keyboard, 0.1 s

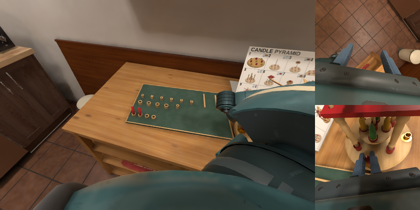R 398 443 336, 76 64 9, 12 -1 -99, 13. L -483 208 142, -39 91 -13, -32 0 95, 70. Base. Head -34 46. Camera 551, 0 72 70, 100 0 0

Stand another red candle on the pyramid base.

R> x3
